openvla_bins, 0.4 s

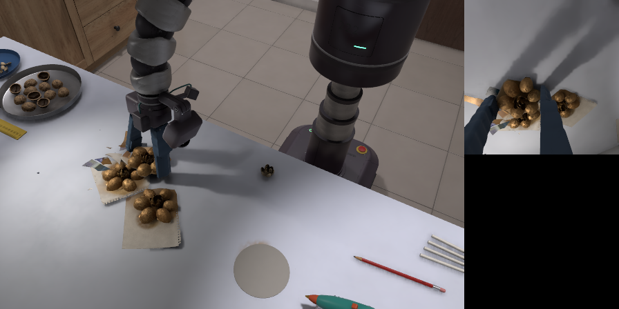R -165 36 882, -2 79 61, 73 43 -53, 101. Camera 718, 0 -65 -76

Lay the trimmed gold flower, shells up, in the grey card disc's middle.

153 129 93 128 128 128 209
